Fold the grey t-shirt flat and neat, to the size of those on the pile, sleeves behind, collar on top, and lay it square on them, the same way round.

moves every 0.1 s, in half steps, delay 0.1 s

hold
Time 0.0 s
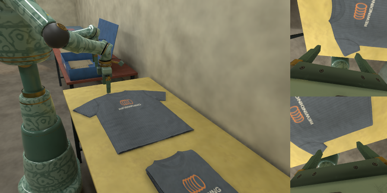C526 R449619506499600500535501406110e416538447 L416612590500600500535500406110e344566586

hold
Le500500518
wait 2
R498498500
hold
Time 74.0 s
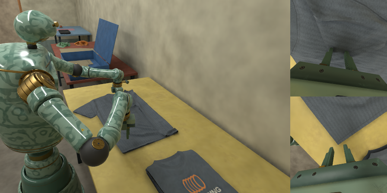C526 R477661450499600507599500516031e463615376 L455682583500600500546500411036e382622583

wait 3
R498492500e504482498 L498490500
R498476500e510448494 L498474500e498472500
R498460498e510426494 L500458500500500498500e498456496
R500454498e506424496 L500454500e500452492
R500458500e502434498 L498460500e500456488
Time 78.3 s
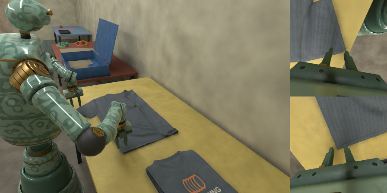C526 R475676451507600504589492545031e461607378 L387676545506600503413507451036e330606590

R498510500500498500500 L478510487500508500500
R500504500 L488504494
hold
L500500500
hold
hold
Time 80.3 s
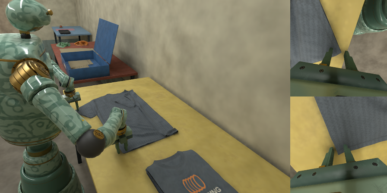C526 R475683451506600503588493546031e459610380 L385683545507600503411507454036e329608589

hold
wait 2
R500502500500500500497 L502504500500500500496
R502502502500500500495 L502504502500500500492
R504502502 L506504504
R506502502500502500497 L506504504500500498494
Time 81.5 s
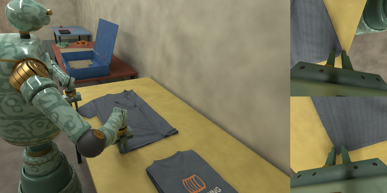C526 R476684451507600503589493546015e460611380 L387683545507600503411507454015e330609589

R504502502500500500496 L504504504500500500496
R504502502 L506506504
R504502502500500500495 L506506504500500500495
R506502504500500500495 L506506504500500500495
L504506502
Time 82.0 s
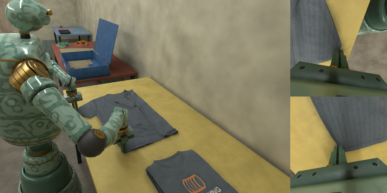C526 R478683452507600503589492546003e460611381 L388683546507600503411507455003e330609589

R504504502 L504506502
R502504500
L502506502
hold
hold
R500502500500500502500 L500500502
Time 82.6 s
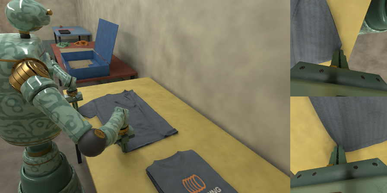C526 R478683452507600503589492546003e460611381 L388683546507600503411507455003e331609589

R500498500498500504500 L500492502500500502500
R500496500498500504500 L502482500498500506500
R500492500498500504500 L502472500496500506500
R502488498498500506500 L504464500496500508500
R502486500496500508500 L506458502496500510500
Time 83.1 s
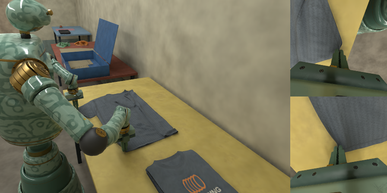C526 R478682452503600502589497546003e461610382 L389677547502600500411502454003e332607591

R502486500496500508500 L510454504496500510500
R502486502496500508500 L512452506494500512500
R504484502496500508500 L516450506494500514500
R504484502494500510500 L520448509494500512500
R506484502494500510500 L524448511494500510500
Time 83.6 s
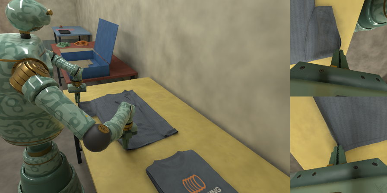C526 R480677453493600496588508546003e464608385 L393662549490599495412489455003e339602594

R506484504496500510500 L528450513496500508500
R508484504496500510500 L530452515498500506500
R508486504496500508500 L534454517498500504500
R508486504496500508500 L538458519
R510486504496500506500 L538460519500500502500
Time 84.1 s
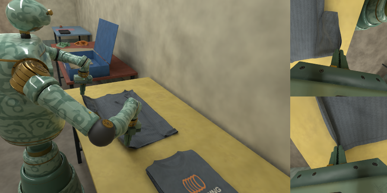C526 R482674454486599493588516546003e467606390 L402650553487599492412485455003e348597596

R510486506496500506500 L540462519498500504500
R510488506496502506500 L543464521
R512490506498502506500 L547468523500500502500e538494499
R512490506498500506500 L547472523500500502500
R512492504496498506500 L547476523498500502500
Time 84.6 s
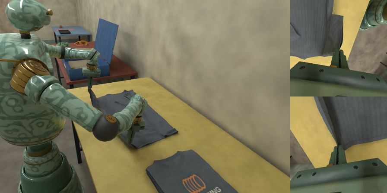C526 R485670456480597490587522545003e470604395 L414641559484598491413482455003e359594596

R512494506496500506500 L549478525498500502500
R514492508498500506500 L551482527
R514494506498500506500 L553486527502500498500
R512496506496500508500 L553490527504500494500
R512496506496500506500 L553492527504500492500
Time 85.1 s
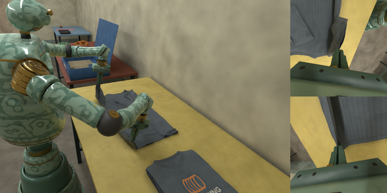C526 R489669458474596487585530544003e472603401 L429637566484598491412482455003e370592595

R514498506496500506500 L553496527504500492500
R514500506498500506500 L553500527506500490500
R514500506498500504500 L551504527506500490500e528518483
R512500506 L551508527504500490500
R512502506 L549514527504500490500
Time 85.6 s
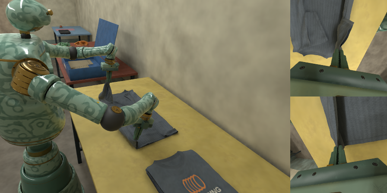C526 R493669460469594484583534543003e473603407 L444637574491599495411490455003e378595590

R512504506 L549516527506500490500
R512504506 L549520525506500490500
R512504506 L547524523504500490500
R512506504 L545526523504500490500
R512506504 L543528523506500490500
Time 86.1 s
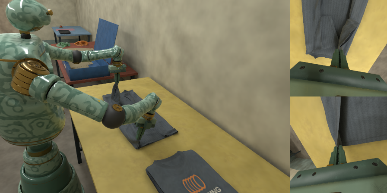C526 R496671461469594484583534543003e473604411 L457643581499600498411499455003e386599584

R510508506 L537530521506500490500
R508508504 L532532519506500490500
R506508504 L530530517506498490500
R506506504 L526530515504498492500
R506506502 L522528513504500492500
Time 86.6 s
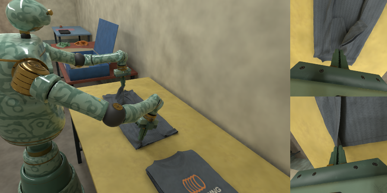C526 R499673463470594485583534543003e473604415 L466651586506600503411507454003e391603579

R504506500 L520526511504500492500
R502506502 L514522508504500494500
R502504502 L510516504
R500502500 L504508502
L500502502500500498500
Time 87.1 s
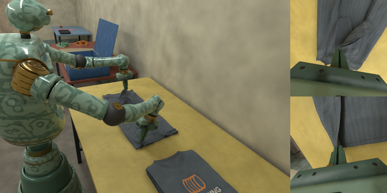C526 R500674463470594485584534543003e472605416 L470657588510599505412511455003e393605576

hold
L500498500
hold
hold
hold
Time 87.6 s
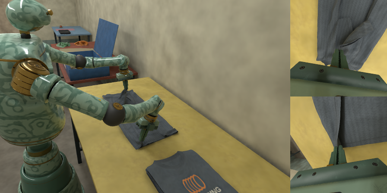C526 R500674463470594485584534543003e472605416 L470657588510599505412512455003e392605577

hold
R500500500 L500502500
R504500500 L502506502502500498500
R506500502 L504510504502500496500
R506500502500500498500 L506514506502500496500
R508502502502500496500 L508518508502500496500
R510502502 L510520508502500496500
